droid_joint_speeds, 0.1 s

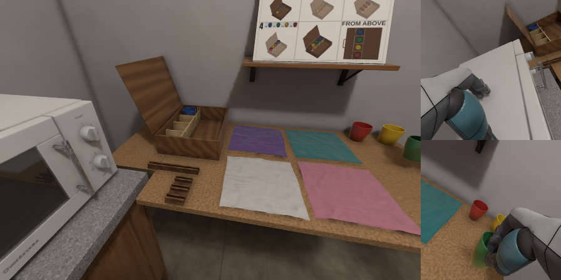R joints 123 105 -81 95 78 -58 18, 554 -834 1025, 10 -5 -99, 90 -43 11, 0, tips 22 52 152, 29 71 154, 5 75 154. L joints 44 89 33 128 94 -96 38, 495 428 1213, 0 0 -100, -100 0 0, 119, tips 21 14 152, 30 -130 154, 6 -130 154. Torso joints 355. Base. Head -12 31. Camera 247 -18 1327, 84 -17 -52, -20 -98 0

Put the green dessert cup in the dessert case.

[0.24, 0.12, -0.07, 0.32, -0.13, -0.03, 0.13, 1.00, 0.000, 0.000, 0.000, 0.000, 0.000, 0.000, 0.000, 0.000, 0.000, -0.01, 0.01, -0.01, 0.00, 0.00, 0.01, 0.00, 0.00, 0.000, 0.000, 0.000, 0.000, 0.000, 0.000, 0.000, 0.000, 0.000, 0.003, 0.000, 0.000, 0.00, 0.00, 0.00]
